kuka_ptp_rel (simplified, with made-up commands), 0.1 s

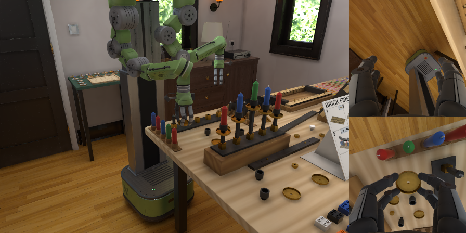R joints -9 -23 72 54 134 128 -15, 470 -133 106, 2 0 -100, -93 36 -1, 40, tips 20 -26 146, 18 30 146, -18 29 146, -18 -26 146. L joints 80 -52 76 84 53 -139 107, 128 464 127, 0 0 -100, 70 -71 0, 126, tips 18 74 147, 18 -74 147, -18 -74 147, -18 74 147. Torso joints 734. Base. Camera 1305 -827 599, -73 56 -40, 61 79 -2

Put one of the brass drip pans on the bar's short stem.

R: PTP_REL {A1 -1.79, A2 -6.39, A3 2.54, A4 4.16, A5 0.10, A6 0.58, A7 -4.26}
R: GRIP(24.8)
